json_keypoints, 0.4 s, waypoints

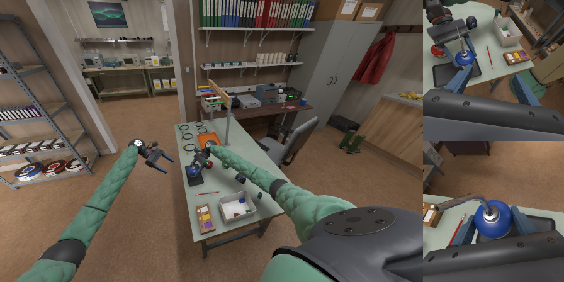R 792 -223 102, -16 73 -66, 98 21 0, 69. L 783 -73 229, -51 -64 -57, -78 63 0, 80. Camera 145 -42 857, 72 -35 -60, -44 -90 0
{"right": {"points": [811.4, -310.3, 181.1, 748.8, -232.1, 101.6, 835.5, -213.1, 101.5]}, "left": {"points": [844.0, 3.7, 297.5, 743.6, -42.0, 228.7, 821.7, -104.6, 229.1]}}

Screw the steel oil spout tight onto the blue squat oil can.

{"right": {"points": [812.6, -318.5, 130.6, 766.6, -231.9, 50.9, 845.6, -226.0, 51.1]}, "left": {"points": [839.1, 85.6, 305.8, 746.1, 26.7, 236.6, 832.1, -24.6, 237.0]}}
